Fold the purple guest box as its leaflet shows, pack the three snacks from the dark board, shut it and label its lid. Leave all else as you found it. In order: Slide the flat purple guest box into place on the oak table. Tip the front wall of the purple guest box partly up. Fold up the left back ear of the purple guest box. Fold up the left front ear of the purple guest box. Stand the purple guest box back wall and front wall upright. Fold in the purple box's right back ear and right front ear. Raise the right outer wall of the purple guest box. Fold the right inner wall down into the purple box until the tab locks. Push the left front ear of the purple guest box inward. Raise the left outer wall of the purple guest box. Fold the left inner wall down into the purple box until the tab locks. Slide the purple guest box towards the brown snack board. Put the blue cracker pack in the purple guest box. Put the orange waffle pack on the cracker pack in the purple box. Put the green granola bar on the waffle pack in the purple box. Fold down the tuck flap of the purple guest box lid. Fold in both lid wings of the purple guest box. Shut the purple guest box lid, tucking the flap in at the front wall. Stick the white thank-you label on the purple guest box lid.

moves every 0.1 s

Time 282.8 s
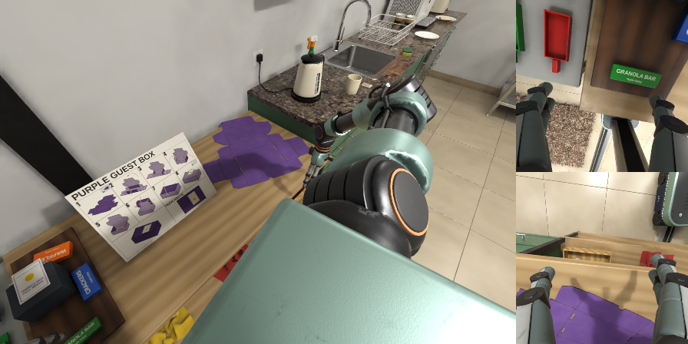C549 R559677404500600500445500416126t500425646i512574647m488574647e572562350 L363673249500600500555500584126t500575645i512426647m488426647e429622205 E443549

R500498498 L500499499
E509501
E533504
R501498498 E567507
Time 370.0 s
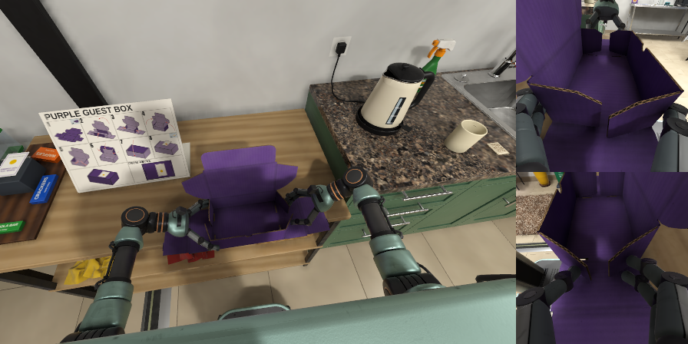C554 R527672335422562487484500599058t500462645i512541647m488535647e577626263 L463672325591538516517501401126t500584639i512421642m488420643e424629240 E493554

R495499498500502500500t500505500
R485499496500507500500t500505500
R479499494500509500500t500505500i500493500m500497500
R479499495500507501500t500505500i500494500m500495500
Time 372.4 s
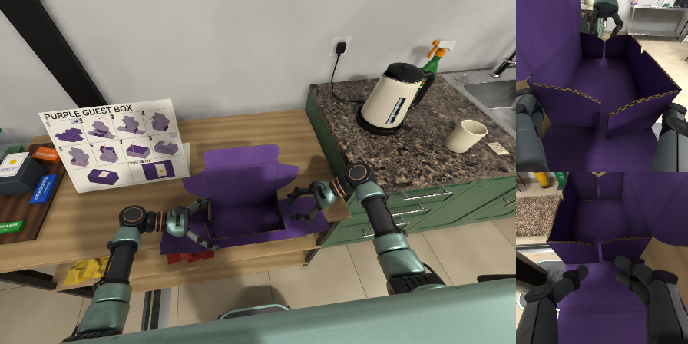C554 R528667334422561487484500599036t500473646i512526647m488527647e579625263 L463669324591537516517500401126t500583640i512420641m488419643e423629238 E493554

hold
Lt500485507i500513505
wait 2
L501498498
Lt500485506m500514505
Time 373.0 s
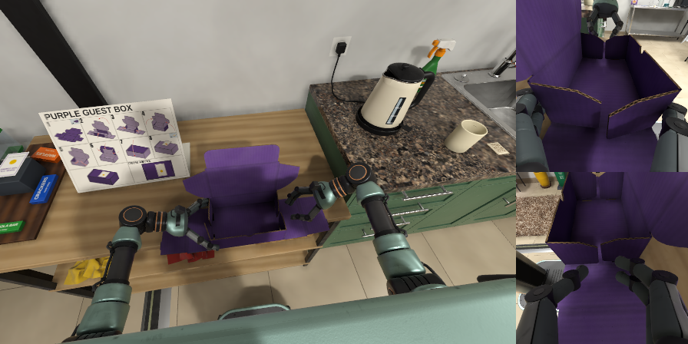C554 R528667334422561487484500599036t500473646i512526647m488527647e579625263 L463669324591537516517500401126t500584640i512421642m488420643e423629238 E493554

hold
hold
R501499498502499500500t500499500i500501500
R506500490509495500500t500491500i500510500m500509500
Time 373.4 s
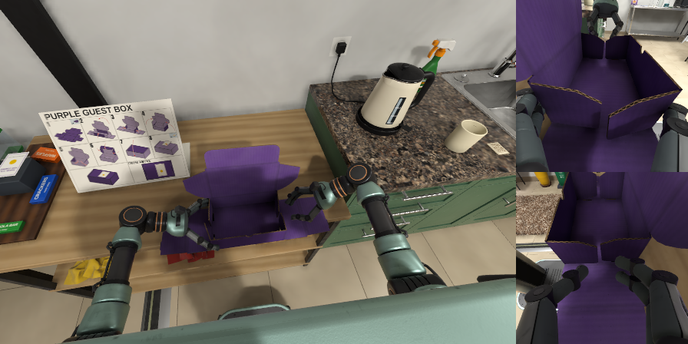C554 R528667334422562488483497598037t500472646i512526647m488527647e579625262 L464669324591537516517500401126t500584640i512421642m488420643e423629238 E493554

R511501481516490501500t500490500
R514502476521488501500m500508500
R515503475524488500500i500504500
R514504476524489499500
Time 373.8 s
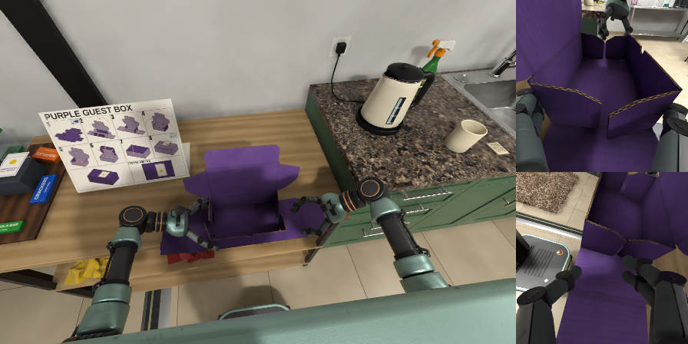C554 R534669324424565495466467588055t500463646i512535647m488535647e588624250 L463669324591537516517500401126t500584640i512421642m488420643e423629238 E493554

R514505477525490498500
R514506479526491497500
R513507480527491496500
R512508482527492495500
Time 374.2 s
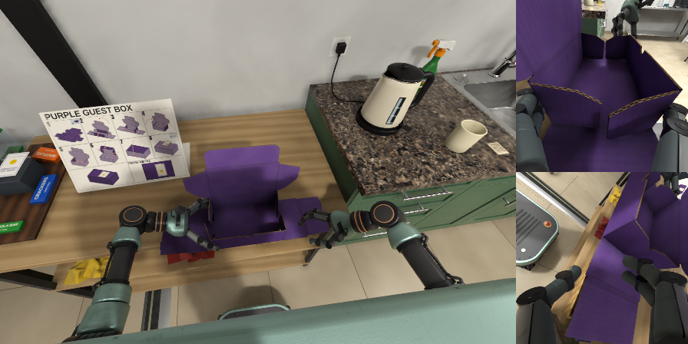C554 R540672316427567511453438563055t500463646i512536647m488536647e599618235 L463669324591537516517500401126t500584640i512421642m488420643e423629238 E493554

R512509483527493494500
R512509485527495493500
R512510487527495491500
R512511490526496489500
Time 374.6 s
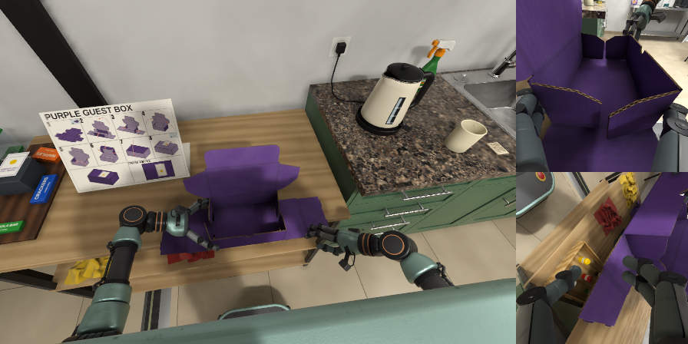C554 R546676311433567532440426531056t500463646i512536647m488536647e606610222 L463669324591537516517500401126t500584640i512421642m488420643e423629239 E493554

R512511493526496488500
R512512494526496486500 Lm500512505
R512512496524497485500
R513512498523497484500
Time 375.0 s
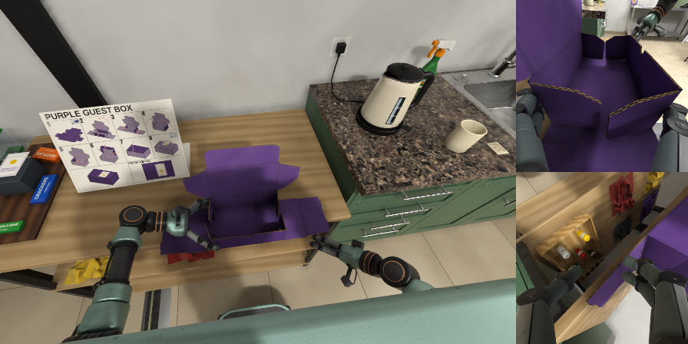C554 R552682310445564554425434500056t500463646i512536647m488536647e603607212 L463669324591537516517500401126t500584640i512421642m488420643e423629239 E493554

R513511500521497483500
R513511503519497482500
R514511505518497481500
R514510506517496481500
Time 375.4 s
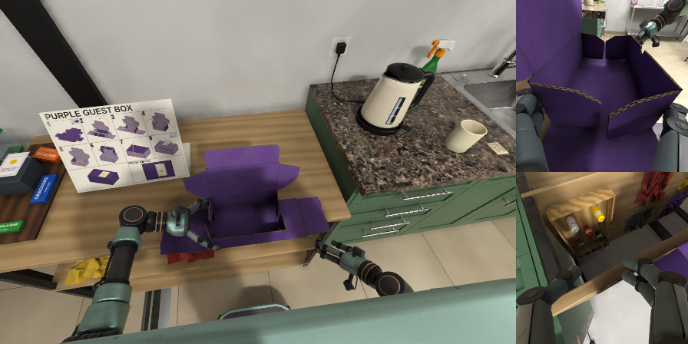C554 R557686311457560568412456483056t500463646i512536647m488536647e597608206 L463669324591537516517500401126t500584640i512421642m488420643e423629239 E493554

R514509506515496481500
R514508507513496481500
R513507507511496482500
R509504504507497488500
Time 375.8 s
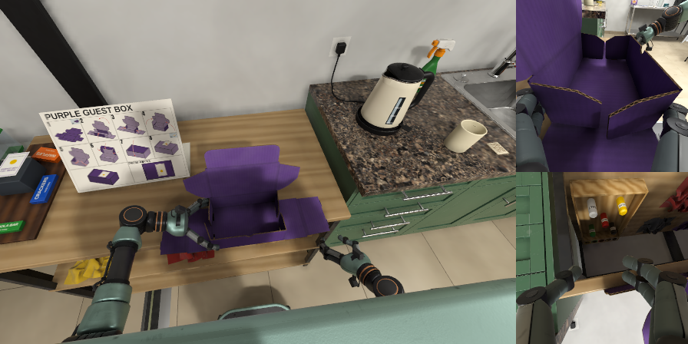C554 R564690315469555577405488470056t500463646i512536647m488536647e593611206 L463669324591537516517500401126t500584640i512421642m488420643e423629239 E493554

hold
hold
hold
hold
R496502509
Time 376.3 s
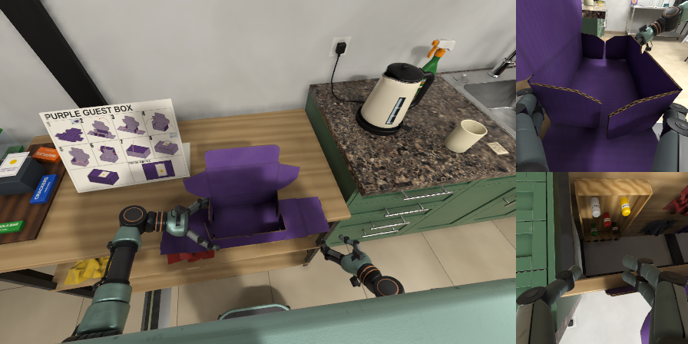C554 R564690316470555578405490470056t500463646i512536647m488536647e593611206 L463669324591537516517500401126t500584640i512421642m488420643e423629239 E493554

R493504519
R495497521499500500500
R498487517498499501500
R502478510497498501500
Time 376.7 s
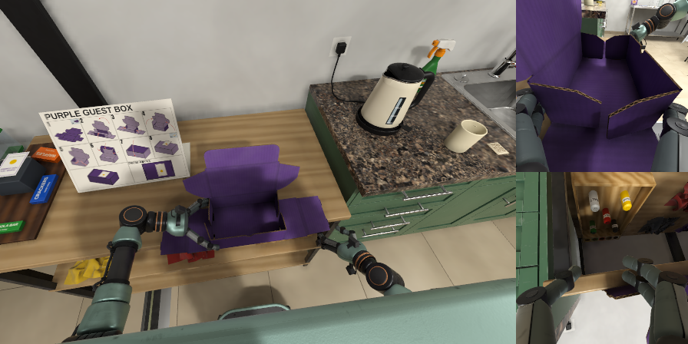C554 R562689323469556577405490469056t500463646i512536647m488536647e592615211 L464669324591537516517500401126t500584640i512421642m488420643e423629238 E493554

R503473504496498501500
R502469503494497502500
R500467505491495503500
R498470508488491507500
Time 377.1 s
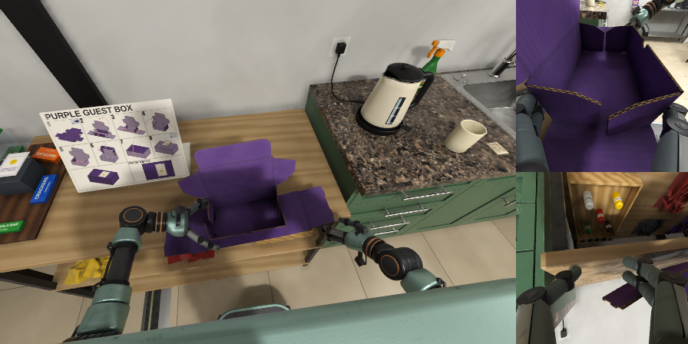C554 R563675326461564567408482464056t500463646i512536647m488536647e605608216 L463669324591537517518500402126t500583640i512420641m488419643e423629239 E493554

R495473510486488511500
R490474509486488512500
R485472508486489511500 Li500514506m500512505
R480473507483491509500
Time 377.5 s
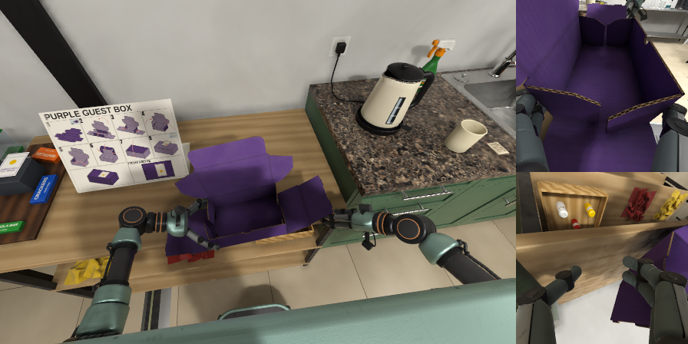C554 R557664329441568544420460455056t500463646i512536647m488536647e618600230 L463669324591537517518500402126t500583640i512420641m488419643e423629238 E493554

R476475507479493507500
R474478508476495506500 L499500499
R474481507475496505500 L499501500
R472483506474497505500 L500503500
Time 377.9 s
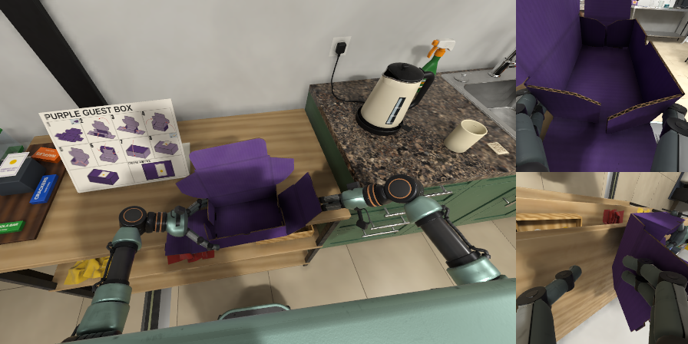C554 R548656332433572518427441466055t500463646i512536647m488535647e609611245 L463669324591537516517500402126t500583640i512420641m488420643e423629238 E493554

R471485505475498504500 L500504499
R468489503480498499500 L500504498
R467494501487499492500m500502500 L500503498
R468500499492500488500 L500502499
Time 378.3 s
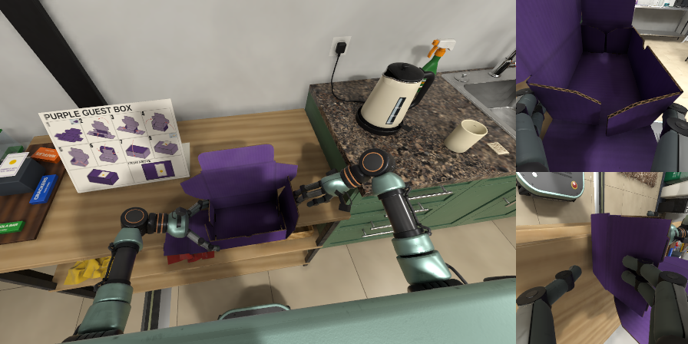C554 R533652333436577494425436484055t500463646i512536647m488535647e587623259 L463671324591537516517500401126t500583640i512420642m488419643e423629238 E493554

R473506498495501487500 L499501499
R482506498497500491500
R494502499499500496500
R500501499m500502500
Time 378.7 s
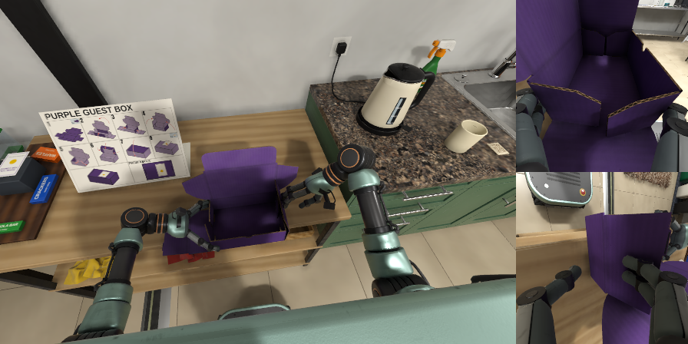C554 R527654333445583491418444487056t500463646i512536647m488536646e572627262 L463672324591537516517500401126t500583640i512420642m488419643e424629239 E493554

hold
hold
R498501499500500501500t500503500i500498500m500499500
R497502499500500502500t500511500i500489500m500490500
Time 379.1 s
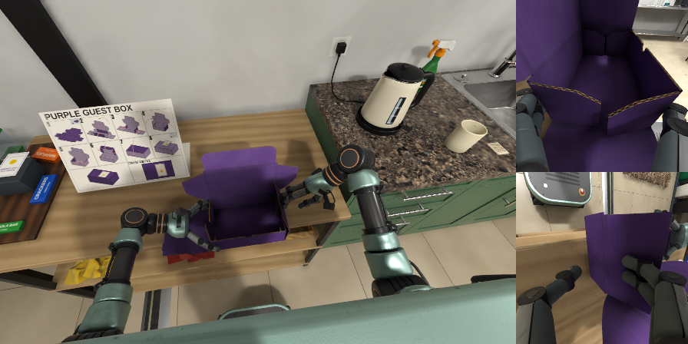C554 R527654333444582491419443487053t500464646i512535646m488535646e572627262 L463672324591538516517500401126t500583640i512420642m488419643e424629239 E493554

R496503499500501503500t500512500i500488500m500488500
R496503498500501503500t500512500i500488500m500489500
R496503498500500503500t500513500i500488500m500489500
R496503499500500503500t500503499i500499500m500499500
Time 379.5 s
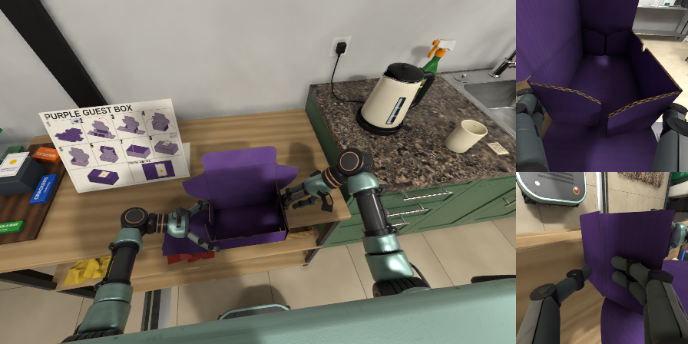C554 R525655333440580491421440488026t500478646i512521646m488521646e572627261 L463672324591537516517500401126t500583640i512420642m488419643e424629239 E493554

R497503499499500503500t500512496i500492498m500492498
R497502499t500521490i500485494m500485495
R497505499500501502500t500527487i500479492m500479493
R497507499t500519490
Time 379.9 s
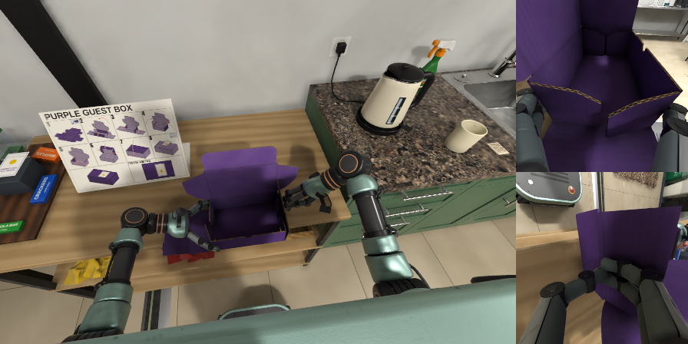C554 R524658332437577491424436489000t500499637i512505641m488505641e572628261 L463672324591537516517500401126t500583640i512420642m488419643e424629239 E493554

R496506498500500501500t500508498i500491498m500492498
R493504498t500484508i500512506m500512506
R492503498t500484508i500515507m500514507
R490502498i500516506m500516506
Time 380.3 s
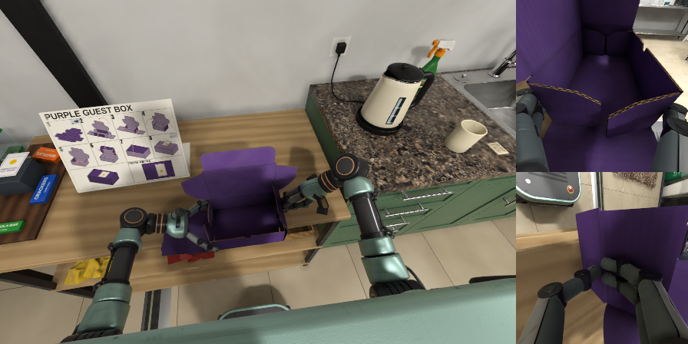C554 R522659332437577491424436489003t500487644i512507644m488507644e570628260 L462672324591538516517501401126t500583640i512420642m488419643e423629239 E493554

R488504497500500499500i500517506m500517506
R488506497i500518506m500518506
R490506497500500499500i500519506m500519506
Ri500521506m500521506 Lt500479509i500505502m500520508
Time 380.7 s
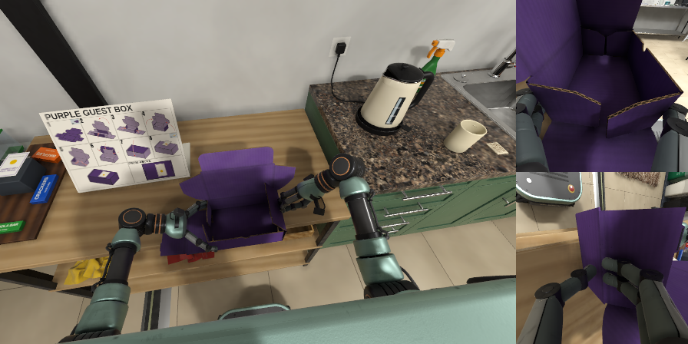C554 R520660333438578491423437488007t500484645i512508644m488508644e567629260 L462672324591538516517501401126t500583640i512420641m488419643e422628239 E493554

Ri500522507m500522507
Ri500523507m500523507
Ri500524507m500524507
Ri500525507m500525507
R488505497i500526507m500525507
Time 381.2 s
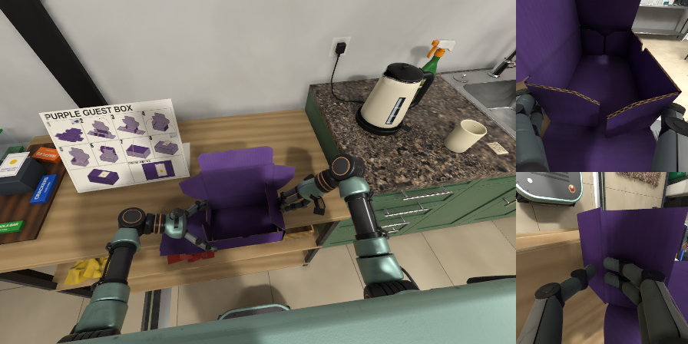C554 R520660333438578491423438489009t500484645i512510644m488510644e567629260 L461672324591538515516501401126t500582641i512418640m488418642e422628239 E493554

R486506497i500526507m500526507
R487507497500499499500i500523506m500523506
R488507497500499497500
R488509496500500497500i500523506
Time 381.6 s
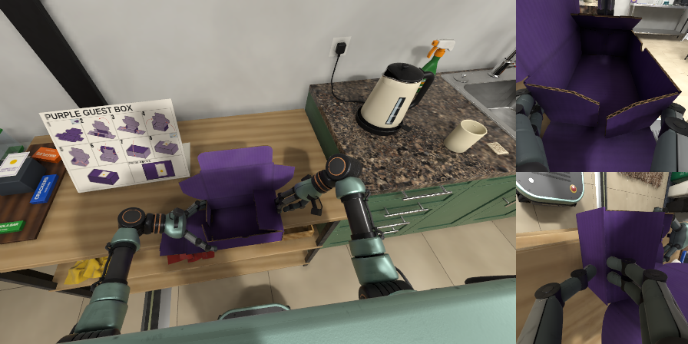C554 R519661333440580491421440488014t500484645i512514646m488514646e564629261 L461672324591538515516501401126t500581641i512417640m488417642e422628240 E493554

R488511496500500496500m500523506
R500500500500500500500i500524506 L500500500500500500500
R500500500m500524506
Rm500518504
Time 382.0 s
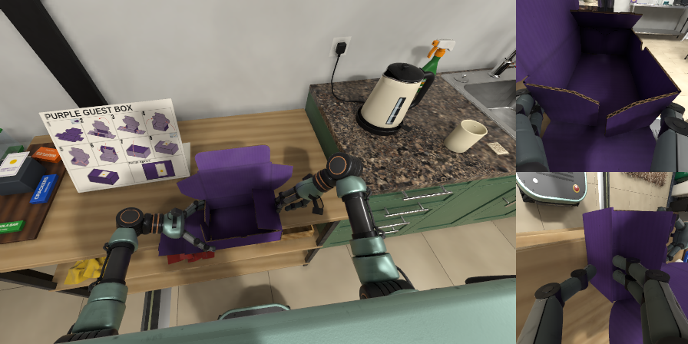C554 R520660333441581492420441487022t500484645i512523650m488523650e565629261 L460672323591538515516501401126t500581641i512417640m488417642e421628239 E493554

Ri500514502m500513502
Ri500512502m500512502
Ri500510502m500510502
R494499498t500497500i500512501m500512501
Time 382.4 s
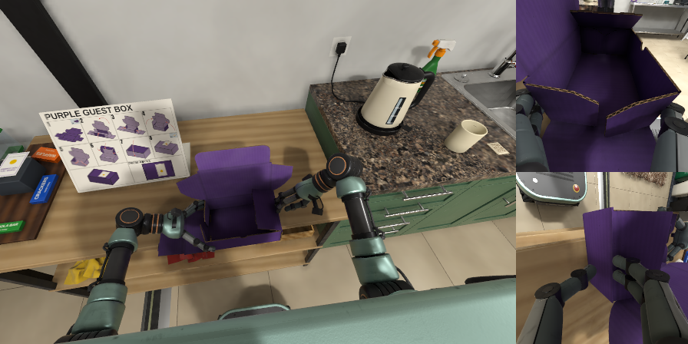C554 R520661333441581492420441487022t500484645i512523650m488522650e565629260 L460672323591539515516501401126t500581641i512417640m488417642e421628239 E493554

R496496498500500502500t500496500m500512500
R497492498499500503500i500512500m500512500
R495491498499500503500i500511500m500511500
R492493499499500503500i500503499m500502499
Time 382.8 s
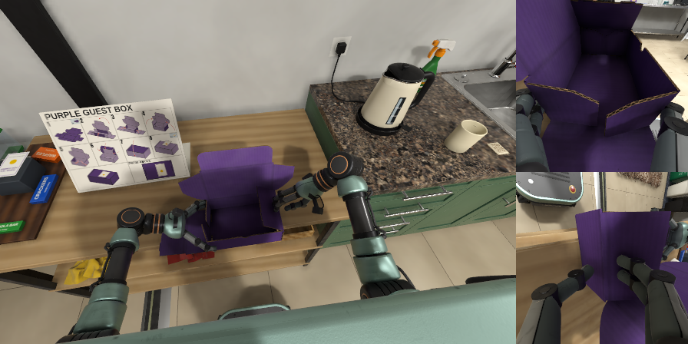C554 R519658332439579491422438488033t500480646i512530649m488531649e566629260 L461672323591538515516500401126t500581641i512417640m488417642e422628239 E493554

R490495498i500495499m500491498
R489498498500500501500i500493499m500489498
R493499498i500493499m500490498
Ri500495499m500495499
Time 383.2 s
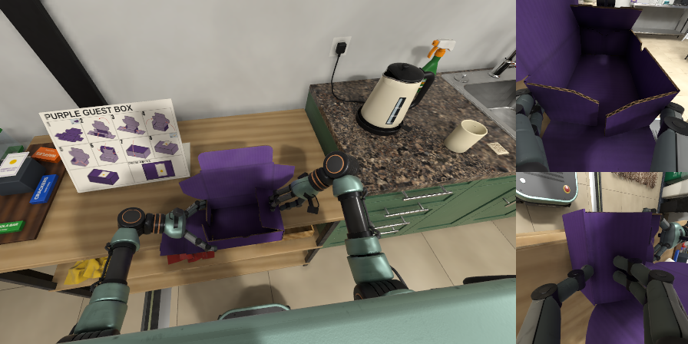C554 R515657332437577491424436488025t500480646i512523647m488521647e562629261 L461672323591538515517501401126t500581641i512417640m488417642e422628239 E493554

Rt500503499
Rt500506498i500494498m500497499
Rt500508498i500493498m500495499
R501502499m500496499
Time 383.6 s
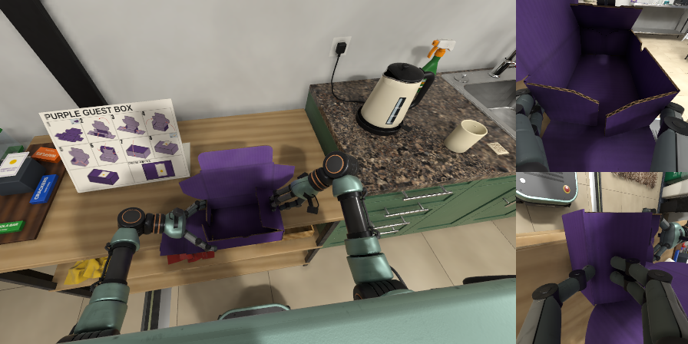C554 R515657332437577491424436489018t500483645i512518646m488518646e562629260 L461672323591538515516500401126t500581641i512417640m488417642e422628239 E493554

R502503500500500499500t500504499i500498499m500499499
R502505500t500501500i500501500
R501506500500500499500t500499501i500502501m500501501
R500507499i500501501m500500501
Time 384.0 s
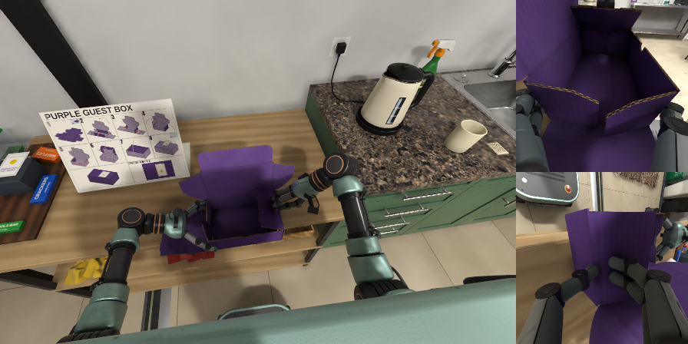C554 R516658332438578491423437488013t500487644i512518645m488518645e563629261 L461672323591538516517501401126t500581642i512417640m488417642e422628239 E493554

R499508499500500498500t500495502
R499509499t500496502
R498511499500500498500i500499500m500499500
R498512499t500492503
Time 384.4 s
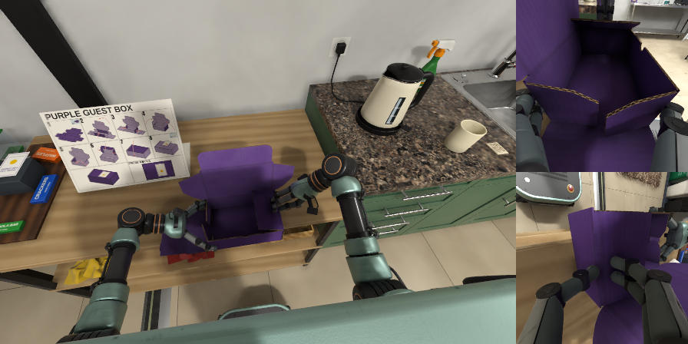C554 R516660333439579491422439488016t500486644i512520646m488520647e562629261 L461672324591538516517500401126t500581642i512417640m488417642e422628239 E493554

R499509499500500498500t500497501
R499509499500500497500
R499509499500501497500
R499511499500501497500i500498500
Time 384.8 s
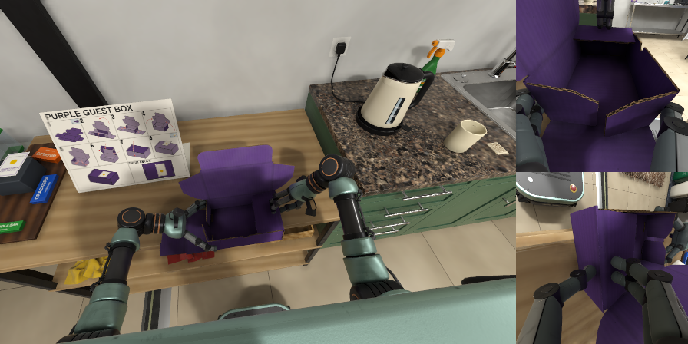C554 R516662333441580491421440487020t500483645i512520646m488520646e560629261 L461672324591538516517500401126t500581642i512417640m488417642e422628239 E493554

R499512499500500496500
R499511498500500496500
R499512498500500496500
R499513498500500496500t500501500i500497500m500497500
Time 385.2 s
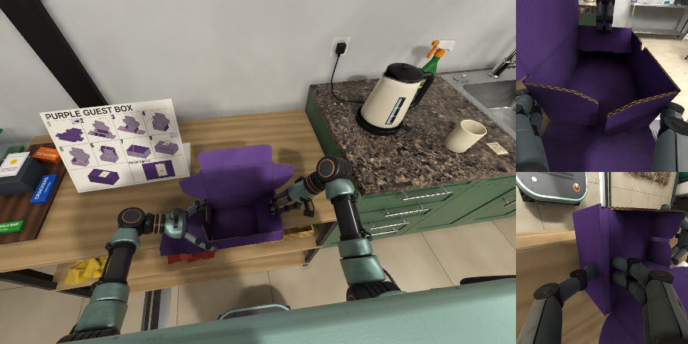C554 R515665333444582492419443487021t500483645i512522646m488522646e558629260 L461672324591538516517500401126t500581641i512416639m488416642e422628240 E493554

R500511499500501496500t500502500i500495500m500495500
Ri500494499m500494499
R500505498500500499500
Rt500500501
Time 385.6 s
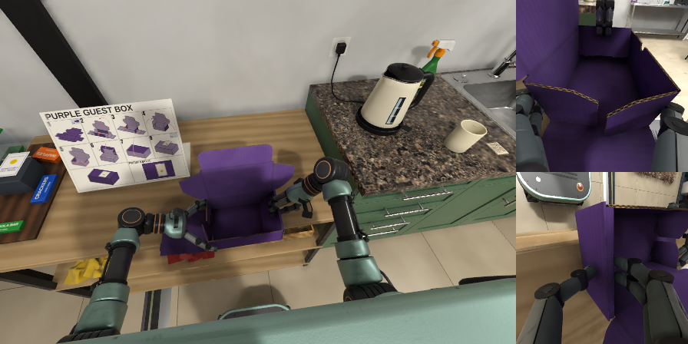C554 R515666333446584492417445487021t500484645i512523647m488523647e557629260 L461672324591538516517500401126t500581641i512416639m488416642e422628239 E493554

Rt500501500i500493499m500493499 Lt500485506m500520508
R499509498500500496500t500508497i500488497m500488497 Lt500494503i500504502m500508504
R498514498500500493500i500487497m500487497 Lt500501500i500499500m500499500
R497518498501500492500t500507497i500487496m500487496 Lt500502499i500498499m500498499
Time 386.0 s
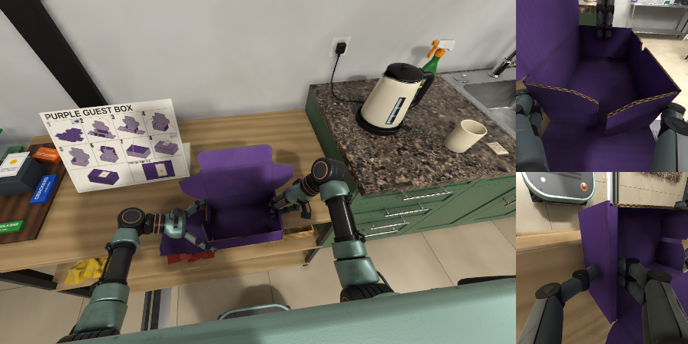C554 R515667333449585493416448487015t500488643i512520646m488520647e554629259 L461672324591538516517501401126t500582641i512416639m488416642e422628239 E493554

R495518498501500493500t500504500 Lt500502498i500497498m500498498
R495517498501500494500t500504500
R497516498500500494500i500494498m500494498
R498514497500500496500t500504500i500493498m500493498
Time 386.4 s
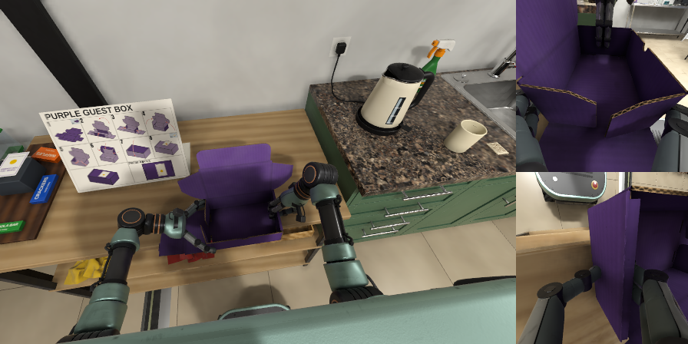C554 R515674333459591494410458486005t500492641i512514645m488514645e549629258 L461672323591538515517500401126t500586638i512411636m488412639e422628239 E493554

R498508498t500504499i500492497m500492497
Li500502501
Rt500502500i500493497 Lt500498502
Ri500492497 Lm500501501
Rt500506499i500489496m500489496 Lt500501500i500499500m500505503
R500505498499500502500 Lt500498501i500501501m500508504
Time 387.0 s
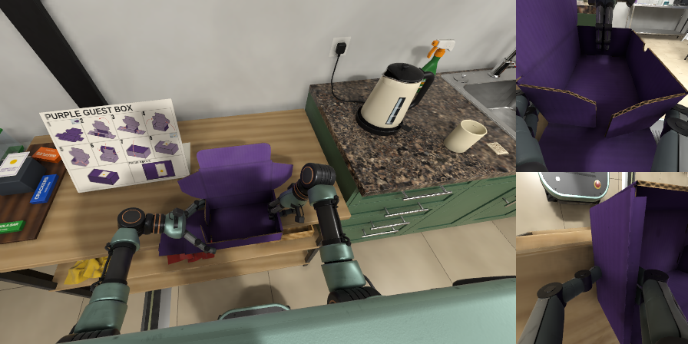C554 R515675333460591494410459486004t500492641i512514645m488514645e548629258 L461672324591538515516500401126t500587638i512411636m488412639e422628239 E493554

R501504498499500505500t500507498i500488495m500488495 Lt500499501i500501501m500506503
R501502498498500507500t500508498i500487495m500487495 Lt500499500i500501500m500503501
R502501498498500507500m500486494
R502500499499500506500t500509497i500486494 Lt500499500i500499500m500501501
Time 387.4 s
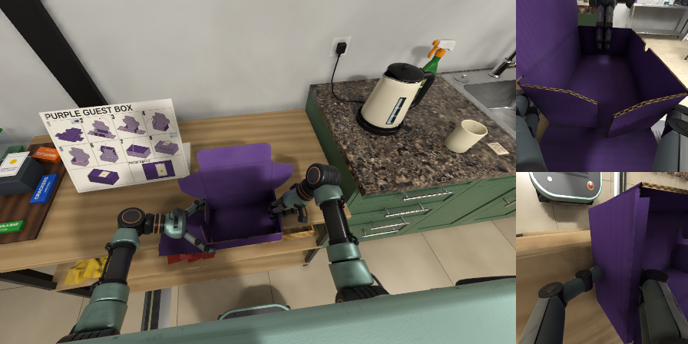C554 R516674332452588493413452487004t500493641i512514645m488514645e553629258 L461672323591538516517501401126t500588637i512411636m488414639e422628239 E493554

R501499499499500504500i500484493m500484493 Lt500498501m500502501
Lt500495503i500502501m500504502
Rt500510496i500482492m500483492 L500499499t500493504i500504502m500506503
Rt500511495i500482491m500482491
Lt500495503i500502501
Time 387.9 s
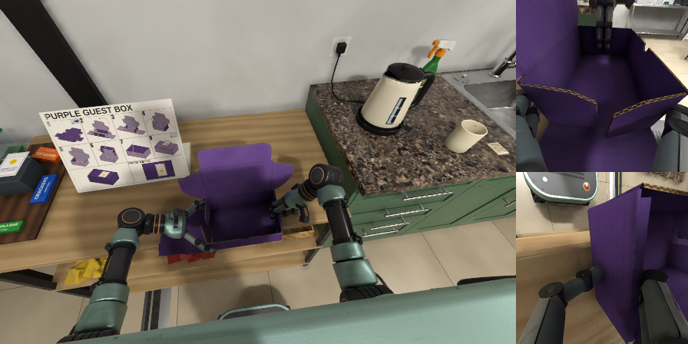C554 R516674332450586492415449487004t500493641i512514645m488514645e555629258 L461672323591538515516500401126t500586638i512412637m488414640e422628239 E493554

Rt500512495i500481491m500481491 Lt500496502i500501501
R501500499 Lt500497502m500504502
R501501499501500497500 Lt500499501i500501500m500502501
R501503499502500492500 Lt500501500i500500499m500499500
R501506499501500491500t500511495i500480490m500480490 Lt500501499i500498499m500498499
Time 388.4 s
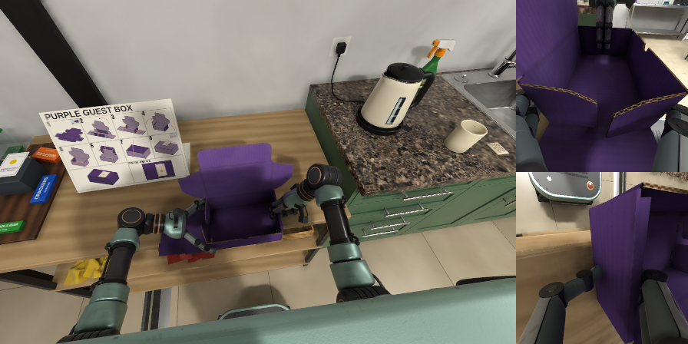C554 R516675333454589493412454486003t500494641i512514645m488514645e552629258 L461672323591538515516501401126t500588637i512412637m488414639e422628239 E493554

R501509499501501492500 Lt500502498i500496498m500497498
R502512499500500495500 Lt500502498m500498498
R504516499500500497500t500515492i500483493m500483493
R504519499 Lt500501499i500501500
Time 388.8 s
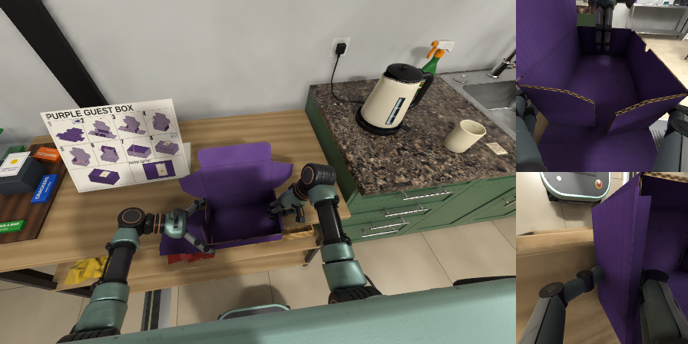C554 R516676334461592495409460486002t500496639i512515645m488515645e549629259 L461672324591538516517501401126t500590636i512408635m488411637e422628240 E493554

R504521499
R503518499t500509497i500480492m500480492 Li500501501
hold
hold
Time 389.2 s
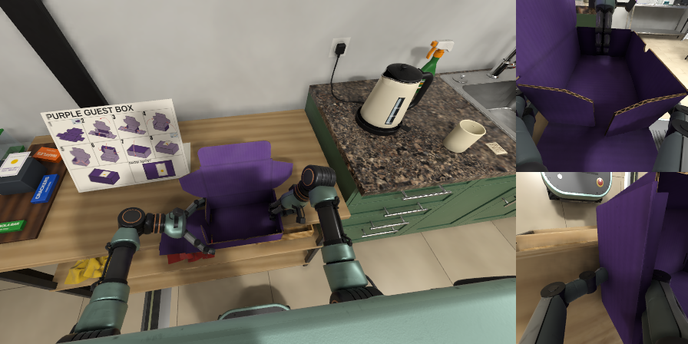C554 R517677334461592496409460485001t500500636i512518646m488518646e550629259 L461672324591538516517501401126t500590635i512408634m488410637e422628241 E493554

hold
Li500502501
hold
L501501503
L501502504i500502501
hold
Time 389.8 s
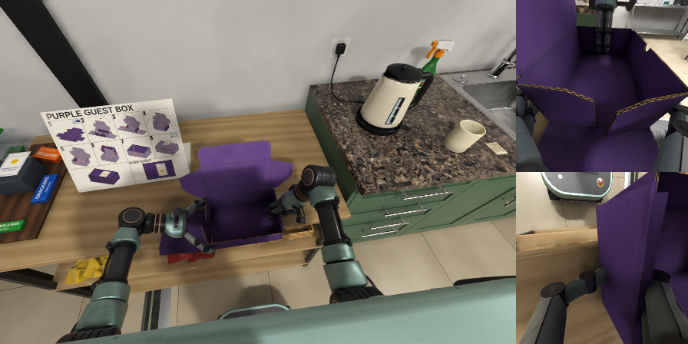C554 R517677334461592496409461485001t500500636i512518646m488518646e550629259 L461672325591538516517501401126t500590635i512408635m488410637e422628241 E493554

hold
Li500499500
hold
L501500502t500496504i500507505m500506504
Lt500491507i500512508
Lt500501500i500502501m500506504
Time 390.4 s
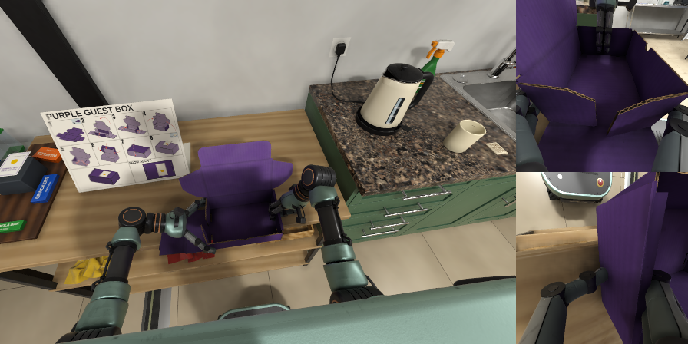C554 R517677334461592496409460485001t500500636i512518646m488518646e550629259 L461672325591538516517501401126t500590636i512410637m488413639e422628241 E493554

Lt500496502i500503502m500503502
Lt500486507i500511505m500511505
Lt500474511i500520509m500519508
Lt500471511i500523509m500523508
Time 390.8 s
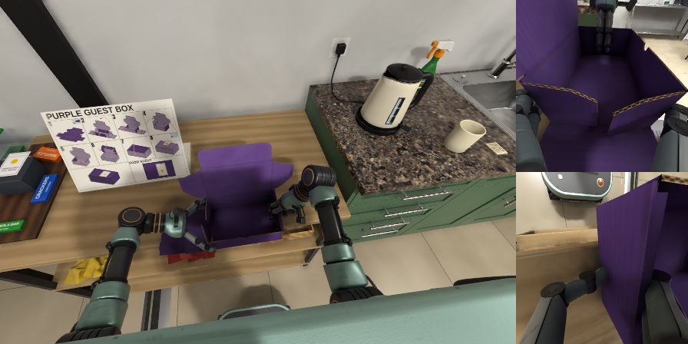C554 R517677334461592496409461485000t500500635i512518646m488518646e550629259 L461672325591538516517501401126t500584640i512416640m488417641e422628241 E493554

Lt500473509i500520508m500524508
Li500519507m500524508
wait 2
R500507498 L502501502t500487505i500510504m500513505
R499499498 Lt500499501i500501501m500501501
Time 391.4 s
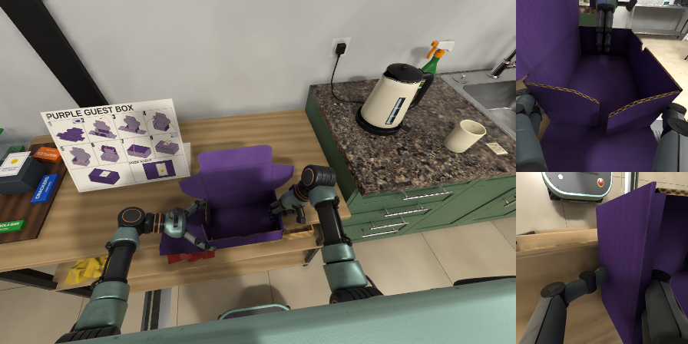C554 R517677334461592496409461486001t500500636i512518646m488518646e550629258 L461672325591538516517500401126t500582640i512418640m488418641e422628241 E493554

R499499498 L501500501t500501499i500498499m500498499
R499500498 L498499499t500501499i500497498m500497498
L485494496t500502498i500496497m500496497
L471488494t500508494i500491495m500490493
